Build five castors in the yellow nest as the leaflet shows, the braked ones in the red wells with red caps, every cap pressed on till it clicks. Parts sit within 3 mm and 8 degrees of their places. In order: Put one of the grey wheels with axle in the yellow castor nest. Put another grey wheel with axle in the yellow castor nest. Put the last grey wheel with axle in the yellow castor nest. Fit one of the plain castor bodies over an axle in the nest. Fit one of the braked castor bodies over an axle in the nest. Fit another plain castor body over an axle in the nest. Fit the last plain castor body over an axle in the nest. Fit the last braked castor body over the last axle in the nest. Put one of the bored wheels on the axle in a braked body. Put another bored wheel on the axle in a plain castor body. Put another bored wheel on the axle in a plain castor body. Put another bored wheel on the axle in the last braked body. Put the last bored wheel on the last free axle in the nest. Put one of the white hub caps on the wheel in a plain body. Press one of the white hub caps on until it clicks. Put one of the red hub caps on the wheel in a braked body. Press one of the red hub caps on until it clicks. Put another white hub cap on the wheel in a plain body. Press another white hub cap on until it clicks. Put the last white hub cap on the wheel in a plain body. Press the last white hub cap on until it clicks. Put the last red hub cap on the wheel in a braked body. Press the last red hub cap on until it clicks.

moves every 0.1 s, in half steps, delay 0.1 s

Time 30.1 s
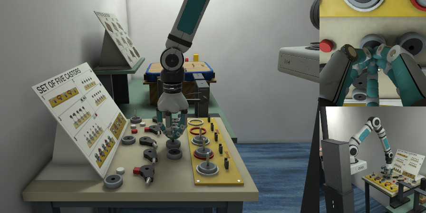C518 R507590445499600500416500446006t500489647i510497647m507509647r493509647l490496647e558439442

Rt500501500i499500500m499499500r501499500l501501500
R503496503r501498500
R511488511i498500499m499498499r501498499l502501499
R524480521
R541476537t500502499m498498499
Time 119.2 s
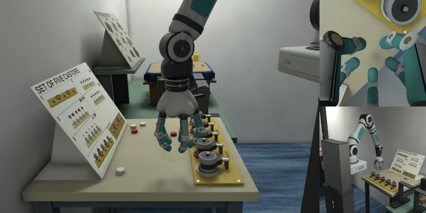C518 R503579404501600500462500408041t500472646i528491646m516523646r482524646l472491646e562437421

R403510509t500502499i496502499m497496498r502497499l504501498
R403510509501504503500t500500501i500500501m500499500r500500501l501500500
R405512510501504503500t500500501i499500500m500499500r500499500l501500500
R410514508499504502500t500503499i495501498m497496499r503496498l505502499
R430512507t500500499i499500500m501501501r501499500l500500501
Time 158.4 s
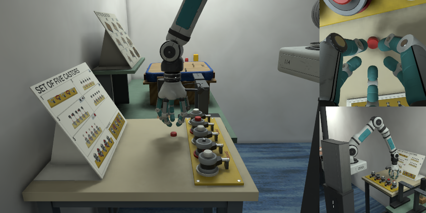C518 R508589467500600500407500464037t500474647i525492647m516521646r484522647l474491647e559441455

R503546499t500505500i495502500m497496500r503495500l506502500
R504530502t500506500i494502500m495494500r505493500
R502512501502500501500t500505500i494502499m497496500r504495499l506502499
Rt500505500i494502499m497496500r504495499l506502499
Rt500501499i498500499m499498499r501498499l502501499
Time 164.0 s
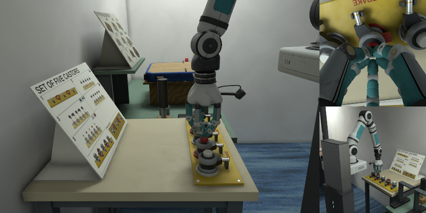C518 R529579425500600500407500464008t500488647i511497647m508510647r493510647l488496647e574425431

Rt500502499i498500499m499498499r501498499l501500500
R502502501m499498500l502501500
R502518501i499500500
R502532501
R501524503
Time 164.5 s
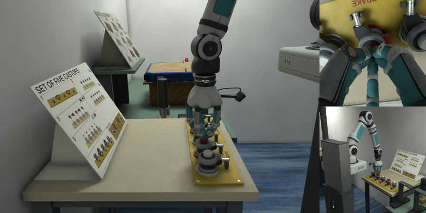C518 R529581425500600500407500464007t500488647i510497647m507509648r493509647l489496647e572426431

R503522503l503501499
Ri498500500
Rl504501498
R501520503t500499499i501500500m500499498r500500499l502500498
R501514503t500496499i505498500m502503498r498503499l498499498
R501504503t500492500i509497501m505506498r495507499l494498499
R503494503t500490501i514495502m506508500r493511500l490496500
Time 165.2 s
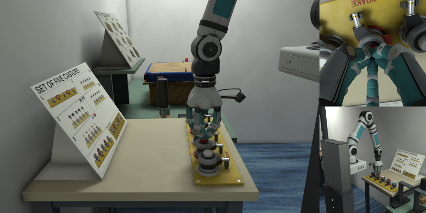C518 R529582425500600500407500464009t500488646i511497645m507510646r493510646l488496646e571427431

R501482503t500487500i519494502m507509501r493510500l488496500
R493468501t500492500i517495502m505507501l491497501
R480458502t500499500i502500501m501501501r500500501l499500501
R459446504t500499500i498501500m501502500r499501501l498500501
R439436505t500496500i500500499m503504500r497503500l496499500
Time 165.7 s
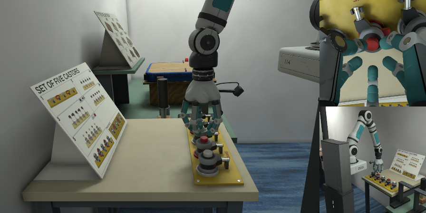C518 R527576425500600500407500464035t500474647i529491647m515520647r485521646l476492646e575424431

R429430505t500492500i505498500m505507500r495506500l492497500
R430434505i505498500
R445448507
R461464505
R481482503
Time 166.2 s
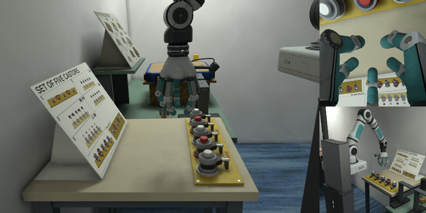C518 R509559426500600500407500464049t500467647i531490647m519526647r481526647l469490647e578422433

R496494500
R502498501
hold
hold
hold
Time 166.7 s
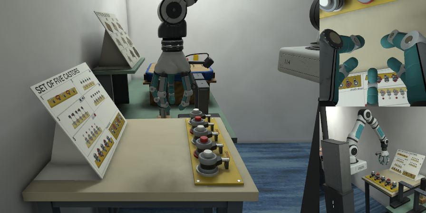C518 R506557426500600500407500464050t500467647i531490647m519527647r481526647l468490647e578422433

hold
hold
hold
hold
hold
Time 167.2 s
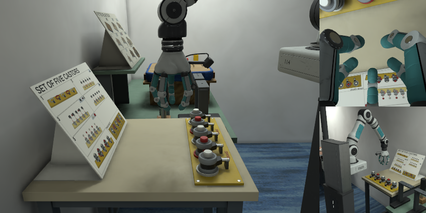C518 R506557426500600500407500464050t500467647i531490647m519527647r481526647l468490647e578422433

done
